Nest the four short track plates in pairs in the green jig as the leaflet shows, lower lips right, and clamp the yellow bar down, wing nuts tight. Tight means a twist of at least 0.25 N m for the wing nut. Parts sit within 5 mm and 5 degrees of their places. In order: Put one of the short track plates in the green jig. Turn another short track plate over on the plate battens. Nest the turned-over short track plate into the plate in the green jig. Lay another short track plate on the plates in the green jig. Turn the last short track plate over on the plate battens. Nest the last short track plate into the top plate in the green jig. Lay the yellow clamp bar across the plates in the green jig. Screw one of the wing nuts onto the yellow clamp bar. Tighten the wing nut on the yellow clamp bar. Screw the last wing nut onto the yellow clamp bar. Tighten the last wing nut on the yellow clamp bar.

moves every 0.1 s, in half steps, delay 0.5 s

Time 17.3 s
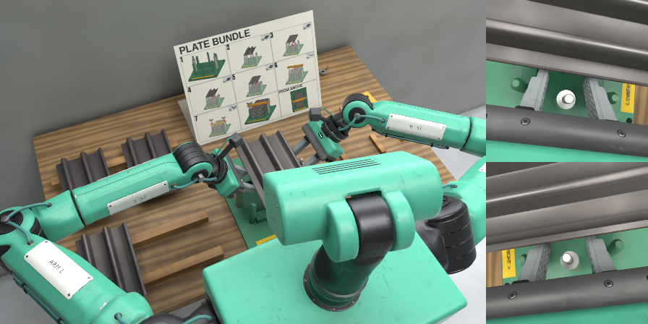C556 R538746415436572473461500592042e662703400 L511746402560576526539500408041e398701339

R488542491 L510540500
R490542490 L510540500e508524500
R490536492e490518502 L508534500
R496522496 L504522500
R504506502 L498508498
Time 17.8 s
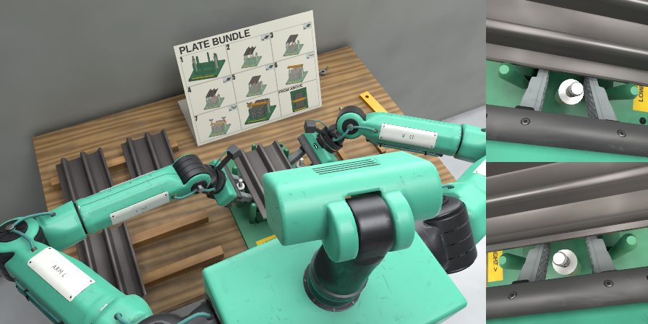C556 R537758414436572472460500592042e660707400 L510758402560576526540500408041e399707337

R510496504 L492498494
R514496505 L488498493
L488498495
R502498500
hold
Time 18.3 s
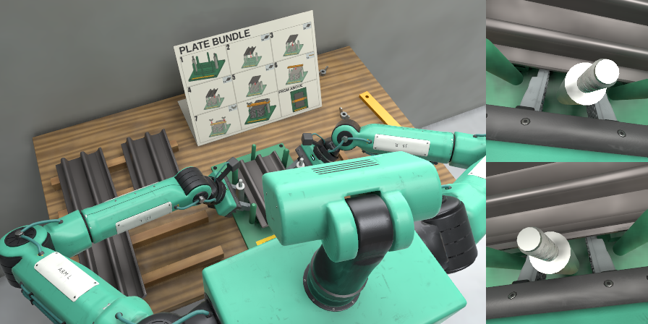C556 R537769414436571472460500592041e659711400 L510769402561575526540500408041e400713336

hold
hold
R500496498
hold
R498496496
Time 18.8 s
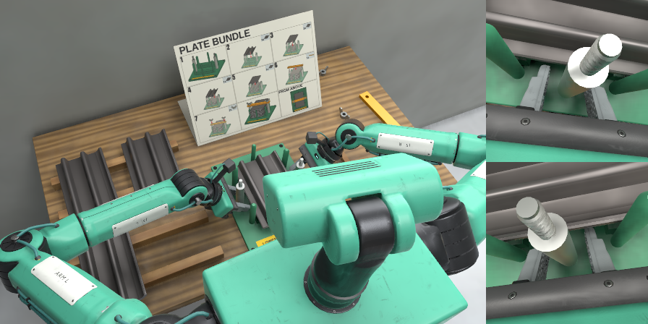C556 R539769415435571472460500592041e660710398 L508769401561574527540500408041e399713334

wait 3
R510482504 L488482493500500500505
R522462509 L477464487
R528438509 L473436485
R528418509502500496500 L473416483
R524408507505500486500 L463414476496496496500
R518406503509500478500 L444428464490490490500e459458444
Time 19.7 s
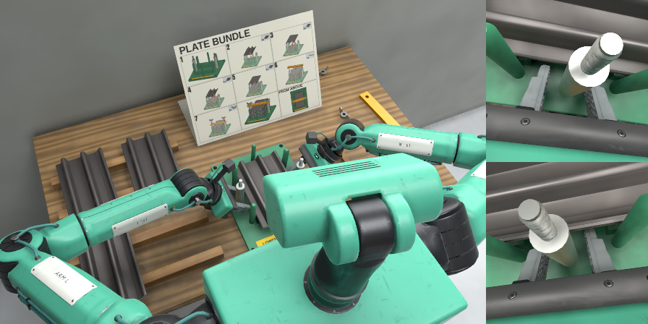C556 R539769415435571472460500592041e660710398 L508769401561574527540500408041e399713333

R514404501513500473500 L418448448481484483500e450468406
R512410501511500473500 L399466436473480477500e448478378
R510428500509500480500 L391482429467476471500e454488358
R508448500505500488500 L391492427464472468500e468488357
R506472500 L391496427460470466500
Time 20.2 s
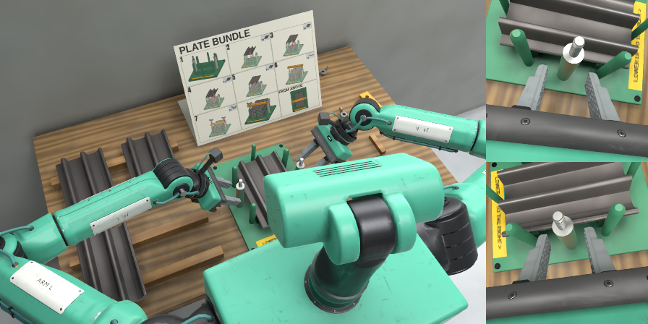C556 R547750418440575474461500592041e665701397 L499752396562574526542497409046e392704327

L389496429458470466500
L389496431458468464500
L391496431458466462500
L389494431456466464500
L387494431456468464500
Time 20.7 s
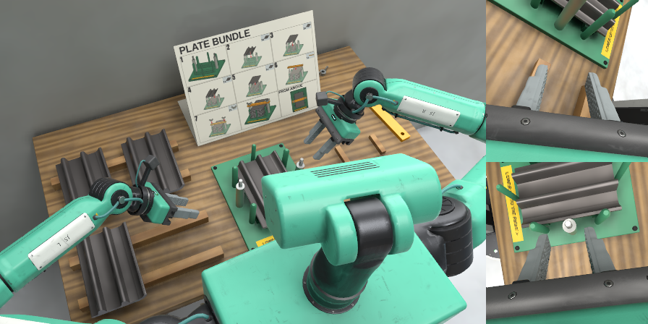C556 R549732419454586481461499592041e663695401 L473745380573565522556463426046e380698296

L389496433460470466500
L391502435463470468500
L395516437467474471500
L399534440469476473500
L422556455475482479500
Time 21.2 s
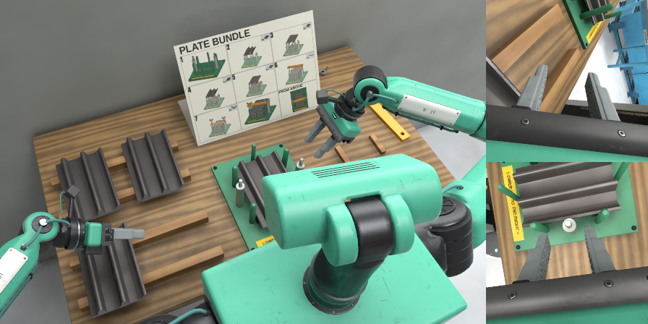C556 R549731419453586481461500592041e663695401 L446744364584549524555426461046e379691263

L447572468481486485500
L475568483490494492500
L492552492
L500526498
hold
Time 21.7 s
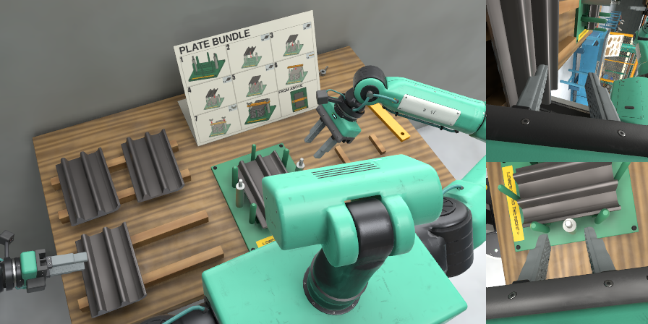C556 R549731419453586481461500592041e663695401 L415748347588533534534406504046e383685248

hold
hold
hold
hold
R502500500
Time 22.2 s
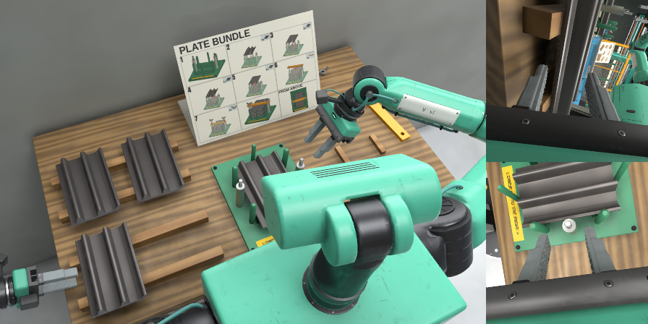C556 R549732419454586481461500592041e663695401 L410762344588531535528405511046e382690252

hold
R502500498
R502500498
hold
L504498500
L514500503
L526500507
L537504512
L543508516e497504512
L545512516e497508514
L543510516e497510516
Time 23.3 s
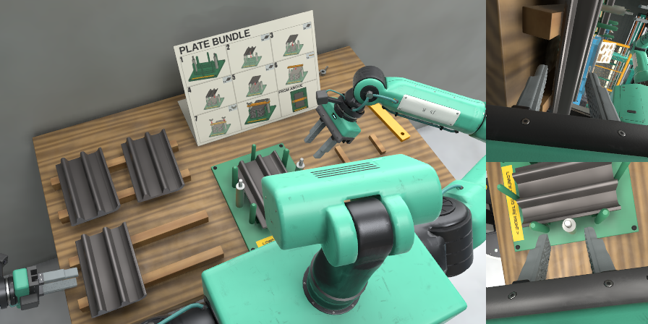C556 R549732419454586481461500592041e663695401 L410762344588531535529405511046e382690252

L537512512
L528508509
L516504503
hold
hold
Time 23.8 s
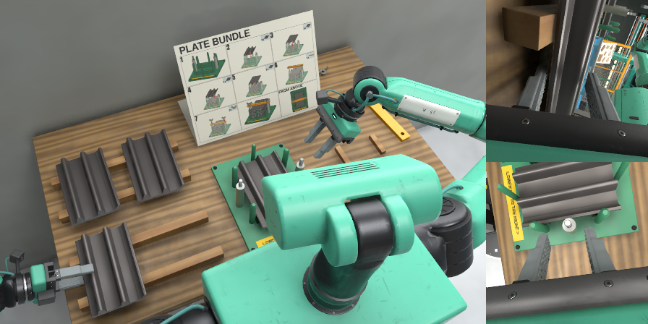C556 R549732419454586481461500592041e663695401 L419763347588531535529405511046e382691254

hold
L502486500496500508460
L502472500493500518460
L506456502491500524460
L514450503487500531490
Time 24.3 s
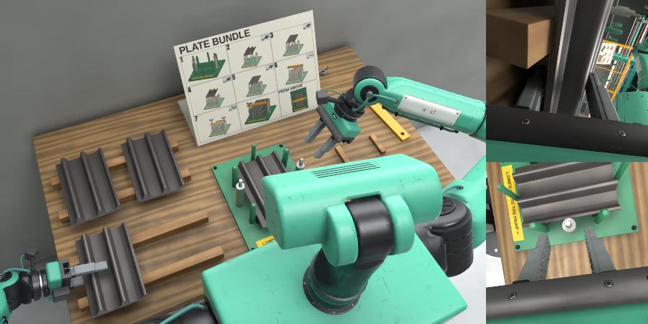C556 R549732419454586481461500592041e663695401 L425765349588531535529405511046e381692255

L520448505484500539490
L526452509482500547490
L529456511480500553490
L531460511478500555490
L533466513477502557490
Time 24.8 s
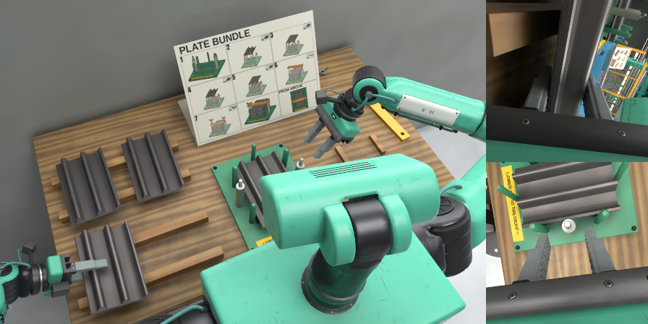C556 R549732419454586481461500592041e663695401 L425762350585541534538409516035e382688252

L535470514477502561490
L537472516477502563500e477514615
L539476518475502561500
L543482520475502561500
L543486520477502559500
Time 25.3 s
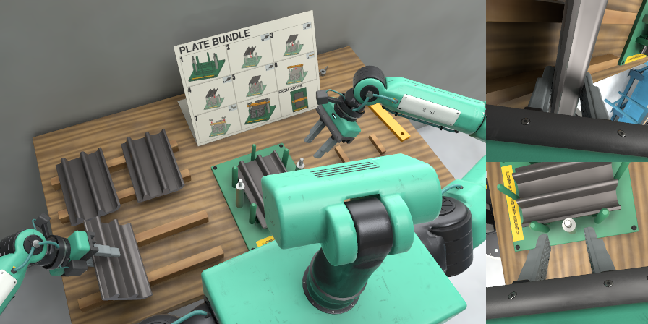C556 R549732419454586481461500592041e663695401 L432751352557579522573439531030e382683251

L539490518478502553500
L537494518482502543500e533500661
L543504520484502539500e545480658
L551514522482504539500e562464667
L557526523484504537500e577462661
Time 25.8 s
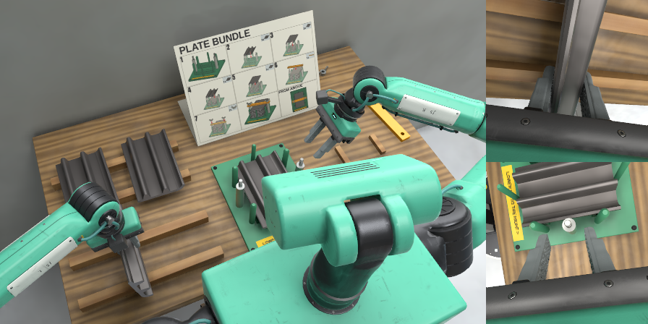C556 R549732419454586481461500592041e663695401 L442746357506600502592494538030e377688281

L555540522483504533500e589468644
L547550518485502531490e598470628
L537558512485502529490e601476612
L522558507487502525490e592488586
L510554500489502521461e575498561
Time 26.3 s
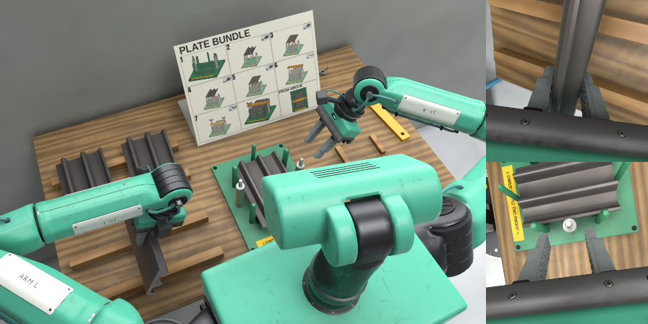C556 R549732419454586481461500592041e663694401 L452747361462591485584541535031e388685326

L502542496491500516500e560502543
L502526496493500512500e547498530
L500520496496500504500
L498516494
hold
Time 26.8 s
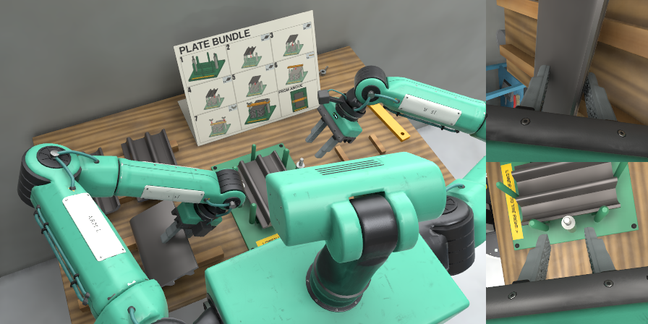C556 R550732420453586481461500592041e663695401 L462760366435571474566570527042e415678360

hold
hold
hold
R483498487 L510498500502500492510e508484504
R463500472 L526484505502502492509e529460515
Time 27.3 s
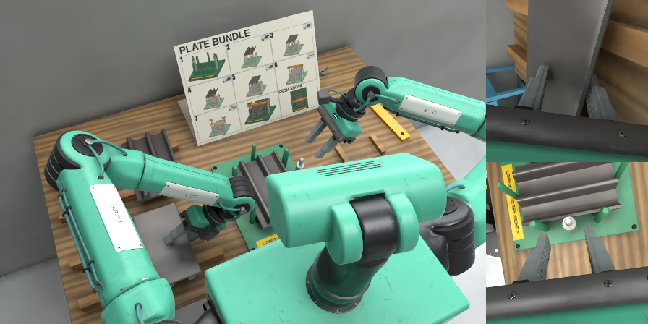C556 R550732419453586481461500592041e663695401 L463763366427562471557579523043e426678368

R438504455 L543464514501508488500e523464511
R421504441 L547452518501516484500e506474502
R403506430 L523458511503524480500
R392506425 L490472498505532476500
R388506421500502498500e377546562 L461484490505546468500
R390506421 L449492484506560460500
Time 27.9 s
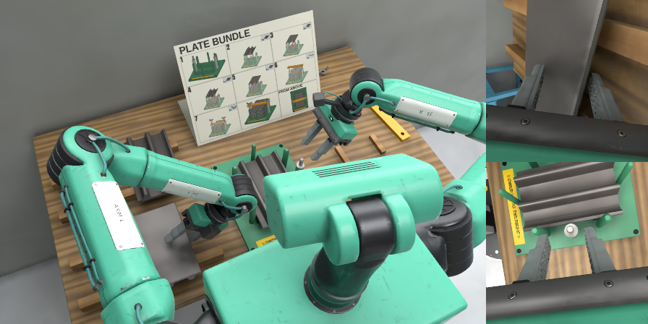C556 R547732418453586481461500592041e661697403 L464763367428563472558578524052e430674370

R394508423 L445494484508568456500
R396510425 L449494484508572452500
R405510430 L452494494508572452500e363482314
R411512436 L450494504508572452500e378490289
R432516449500502500500 L454494494508568456500e408506286
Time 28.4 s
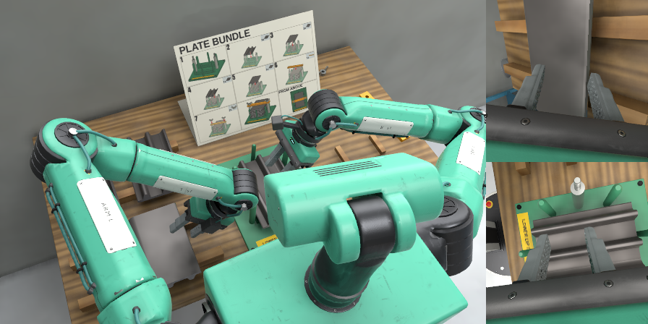C556 R521734400454587481462500592041e636709418 L468753369437577492577563507052e422665364

R457520468 L465494472506560460500e437518299
R473522479 L474492459506556462500e462524314
R481528487 L472490465506552466500e481528341
R486538491 L467494471507548468500e494548366
R488542495 L463496476505546470500e501558394
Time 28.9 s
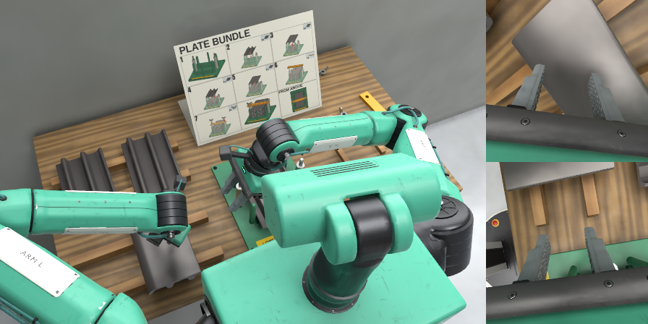C556 R494737382454587481462500592041e601718426 L454752368482595524585527455052e388659322

R486542495 L457500476505542472500e504556412
R484540493 L449508472505534478500e509544436
R490528492 L461522478503522486500e504524466
R498512494 L485530489e500518498
L502524498e499510514
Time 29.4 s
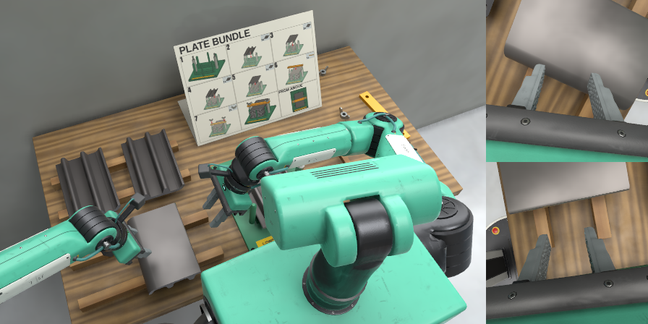C556 R486744376454587482463500593041e592724424 L446751361524593528562507422052e378666276

L504512500e498506510
R502498500 Le500500506
hold
hold
R500500500 L504500500500500500489
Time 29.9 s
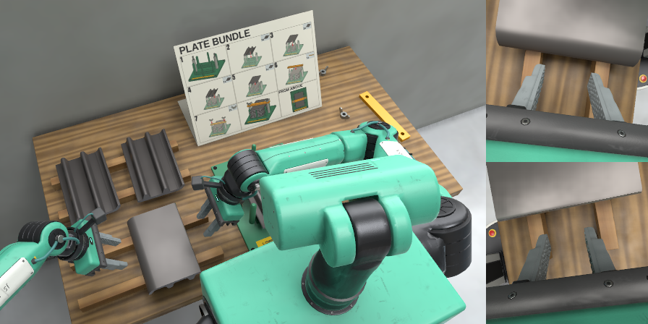C556 R482753375454587482463500593041e590728422 L435755355550584521538500407052e379676261

R492508496 L508508500
R482520493498498502500 L510520500498500502500
R474532491 L516532501498498502500
R471540489500498500500 L520540505
R471542489 L524542507
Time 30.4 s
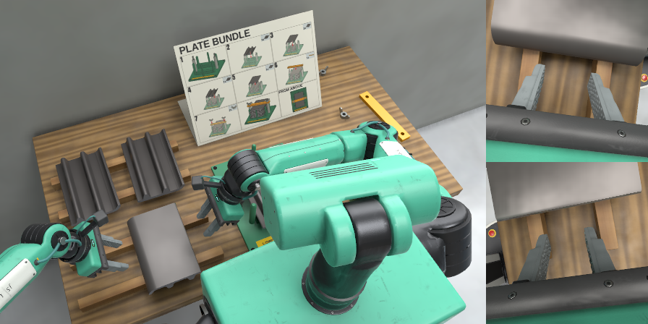C556 R482753375454587482463500593041e590728422 L435756355549585520538500407052e379676262

R475538489 L526538509
R481528489500500502500 L526526509
R484514491 L522512507
R488494493 L516494505
R488478493 L516480503
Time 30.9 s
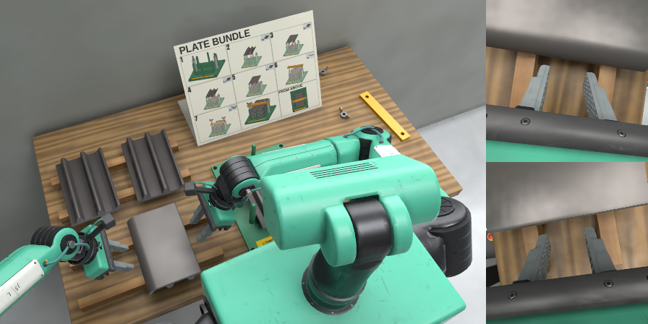C556 R477760373454587480461500592041e586732419 L438763356549585520539500408041e378677267

R488468493 L516468505
R490460492 L516460505
R492468490 L520466503
hold
hold
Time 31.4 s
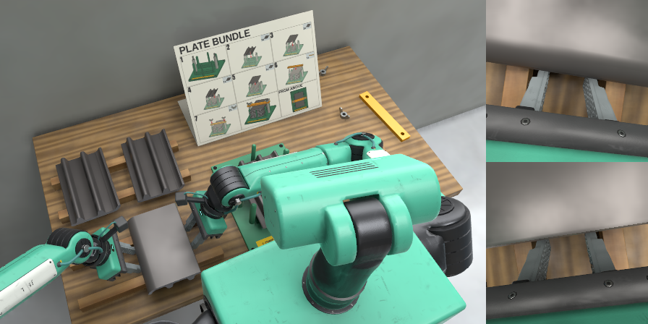C556 R473766372455587480461500592041e582735417 L442769357548586519538499408041e377679274

hold
R488468493 L516468505
R490448492 L518448505
R492422494 L520422507
R498410496 L524408509
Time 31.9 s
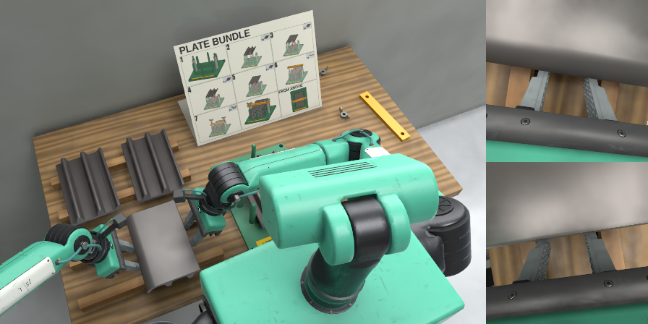C556 R472762372456588481461500592041e581733418 L442765357547586519538499408041e377678272

R508398504 L535398518504500496500
R523400513496500508500 L551400526504500494500e497470522
R543416526496500510500 L572412541506500492500e497466556
R562434539496500510500 L588430552506500492500e496466582
R574458547496500510500 L603454559506500492500e501470610
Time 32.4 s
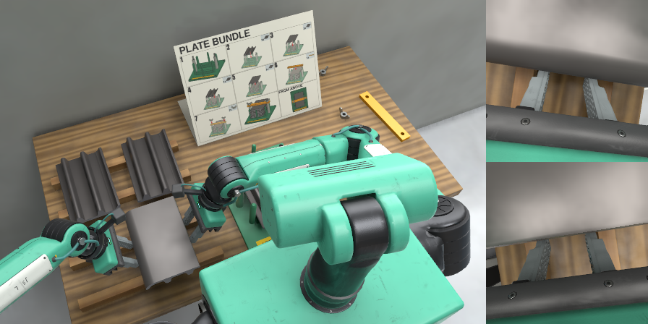C556 R472755372456588481461501592041e579730420 L442758357547586519538499408041e378676269

R580472550497500512500 L609468565506500492500
R582484550497500512500 L611480565506500492500
R584490550497500512500 L613482565506500490500
R584492550497502512500 L613484565506500490500e532484631
R584490552497502512500 L613484567508502490500e544482632
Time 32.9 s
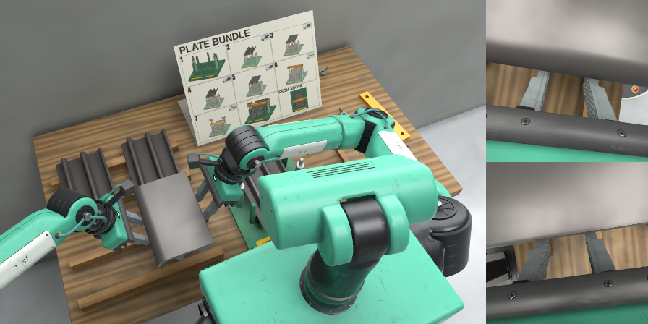C556 R483735379453586480461501592041e588720426 L453739364549585520539499408041e377670278

R584490552496502510500e620468457 L613482567508502490500
R582490552496500510500e612460453 L611482565508500490500
R580492552496500510500 L609482565
R576494549498502510500 L605486561506502492500
R562504537498504510500 L590496552506502490500
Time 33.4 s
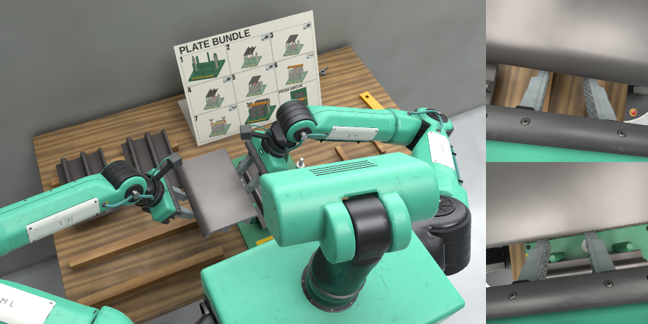C556 R507733395448583477461501592041e623717421 L477737380552583521539499408041e382664309

R541516524498502508500 L570508537
R518524509 L545516522
R500524498 L527516511506502494500
R490512492 L516506503
L514490501
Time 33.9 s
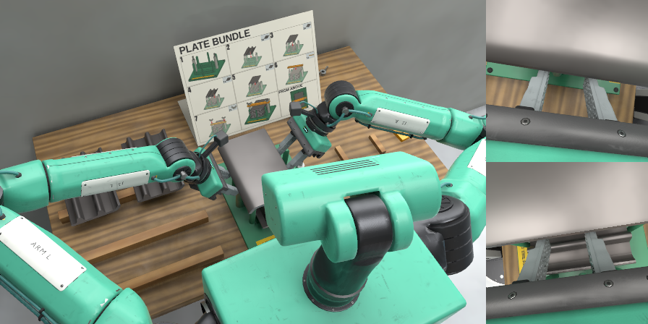C556 R532734411444579475460501592041e653706408 L502737396556580523539499408041e396662338

R487488489
hold
hold
hold
R483502489 L510496500
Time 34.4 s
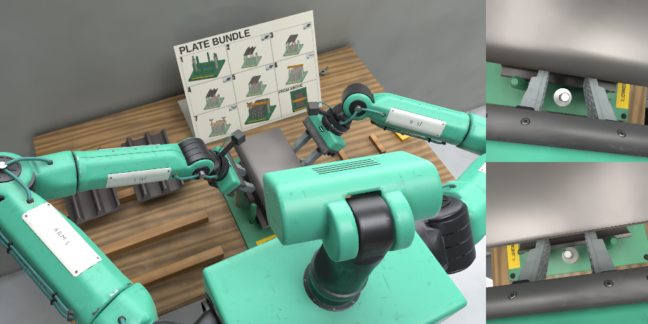C556 R540741416442578475460501592041e660704402 L511745401558578523539498408041e402667347

R481516487 L508508500
R481526487 L510518498e504516508
R483524489 L512516499
R485526489498502506500 L514520499
R485530489 L514526501
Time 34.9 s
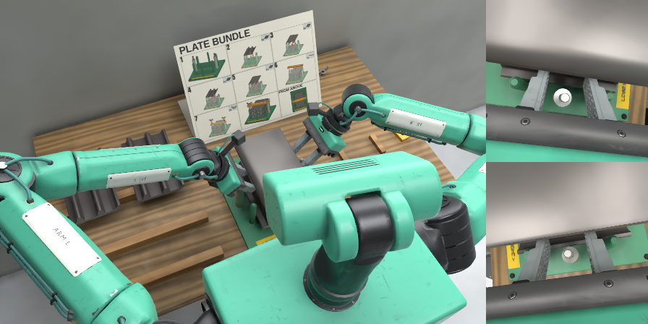C556 R540741416442578475461500592041e660704401 L511745401558578523539499408041e402667347

R485536489 L514532501
R486538491 L512534501
R490532492 L510526500e506524510
R494522494 L506516498
R500510498 L500504496
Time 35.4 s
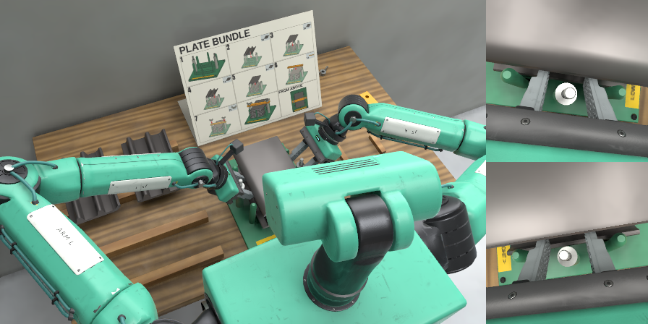C556 R539751415442577475461500592041e660707401 L510754401558578523539498408041e403672348

R508510500 L492500492
R512512503 L488502491
R510510506 L486500493
R506504502
L494500496
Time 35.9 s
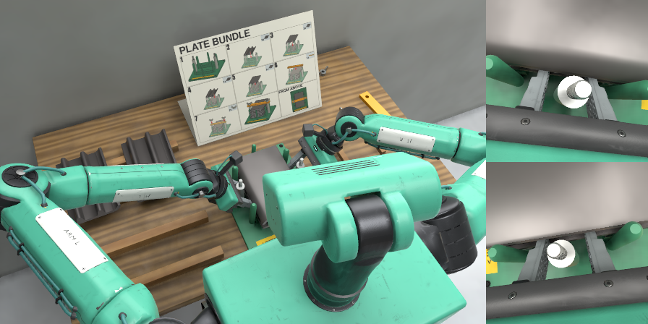C556 R539760415441576474461500592041e660711399 L510764401558578524539499408041e404679350

hold
hold
hold
hold
L498496496
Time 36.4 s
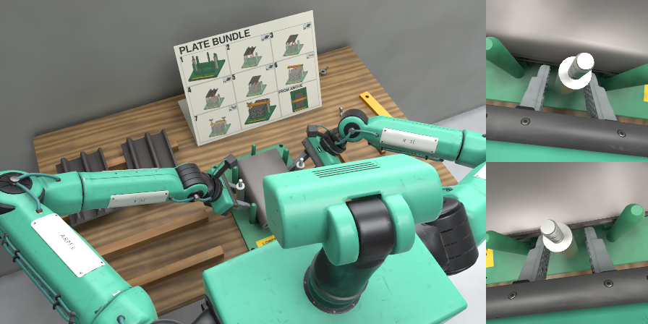C556 R542763416440576474461500592041e661710398 L507765400559577524539499408041e402680347

L498496494
hold
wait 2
R512480501 L488484493
R522458507 L477468489
R524424507502500498500 L471454487
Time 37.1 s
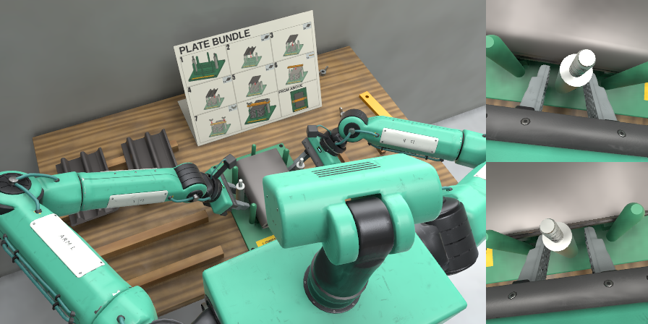C556 R542763416440576475461500592041e661710398 L507765399559577524538499408041e401680347

R516398505 L469454489e481464473
R504376504502500494500 L452466500500500502500
R486372505502500492500 L432480509
R454382510504500492500 L405488516498502504500
R425400515504500492500e408516582 L383488521498502504500
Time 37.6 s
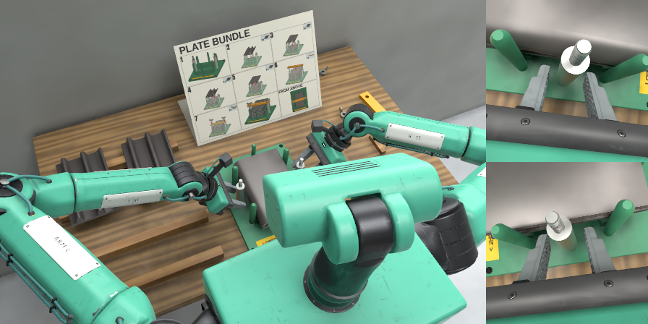C556 R544759417440576475461500592041e663707397 L505762399559577524539499408041e399678344

R397432521504500490500 L375490522498502506500
R379460525504500490500 L371492522496502506500
R369484526504502490500 L371492522496502508500
R367494528506502490500 L369492522498502508500
R367498528506502490500 L373492522498502508500
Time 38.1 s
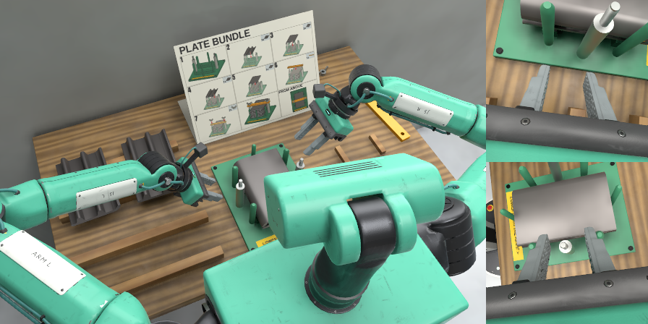C556 R540727420444580477462500592041e660701403 L486754401558578523538500408041e391673333

R367500528506502490500 L373492522496502508500e493500484
R367506528506502490500 L375494524498502506500e496500494
R369514530506502492500 L379498525498502506500e500504502
R383532527506502492500 L401512522
R403550522506502494500 L429520523
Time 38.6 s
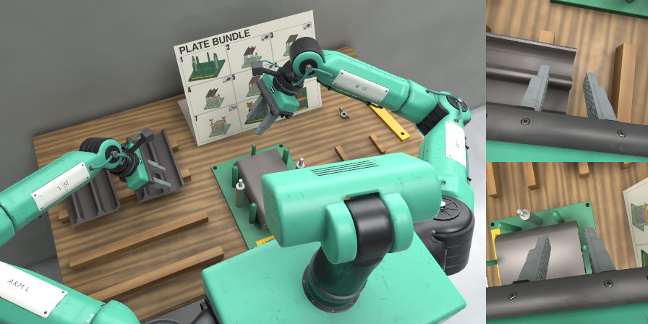C556 R508719428453586480463501593041e625705425 L452752407553582521536500407041e384677317

R437578515504502496500 L465530518
R470600507504502496500 L493530512
R488612501 L506520508
R490610496502500498500
R488588493 L504498498500500502500
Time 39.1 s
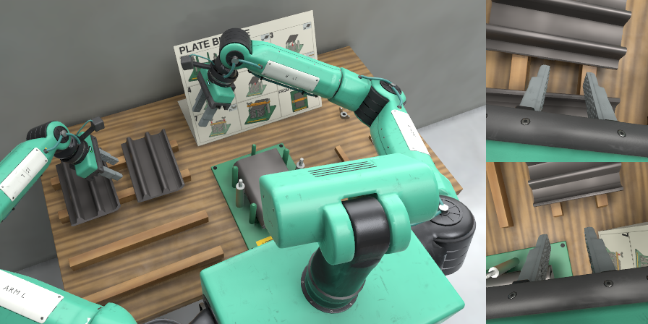C556 R475724436461591484464501593041e587702432 L422753414550584518535499406041e383679315

R488556493
R494526494
R500508498
hold
hold
